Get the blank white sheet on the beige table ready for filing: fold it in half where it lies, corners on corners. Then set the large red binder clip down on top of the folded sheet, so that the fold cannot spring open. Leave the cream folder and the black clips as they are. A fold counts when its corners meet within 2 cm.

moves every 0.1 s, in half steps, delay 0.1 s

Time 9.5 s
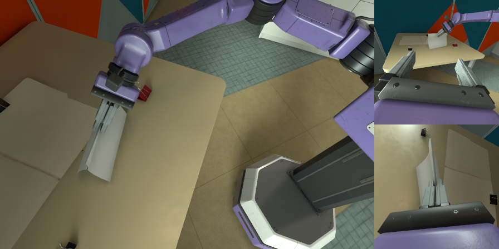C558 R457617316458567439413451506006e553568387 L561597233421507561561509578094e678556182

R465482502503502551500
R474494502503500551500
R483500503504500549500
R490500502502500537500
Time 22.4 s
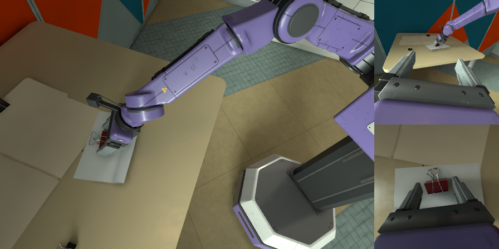C558 R455641321443582498497500600070e553553349 L561597233421507561561509578094e677556182

R530418502e531428509
R538392501e542412515
R544378502e551408519
R542380501e551416524
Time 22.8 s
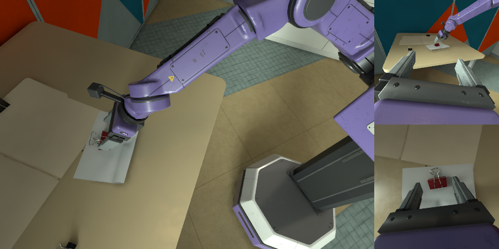C558 R459630321442582498497500600070e557543351 L561597233421507561561509578094e677556182

R538396501
R528424503
R515456501
hold
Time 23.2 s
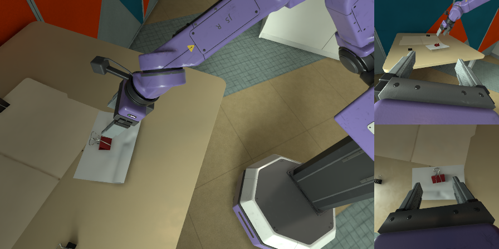C558 R465613321442582498497500600070e565531354 L561597233421507561561510578094e677556182

hold
hold
hold
hold
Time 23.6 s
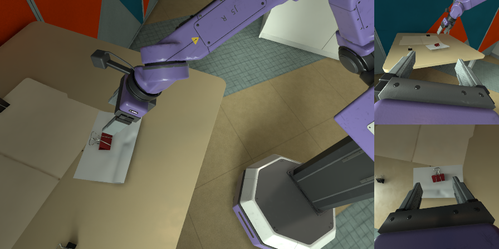C558 R466610321443582498497500600070e566530355 L561597233421507561561509578094e677556182

hold
hold
hold
hold
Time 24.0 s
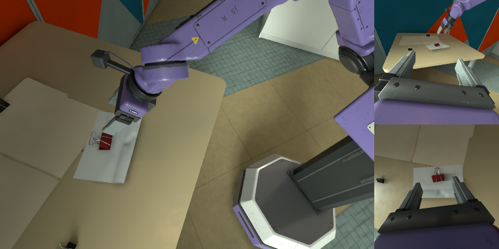C558 R466610321443582498497500600070e566530355 L561597233421507561561509578094e677556182

hold
hold
hold
hold
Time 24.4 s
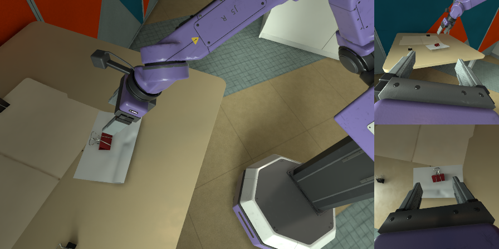C558 R466610321443582498497500600070e566530355 L561597233421507561561509578094e677556182

done
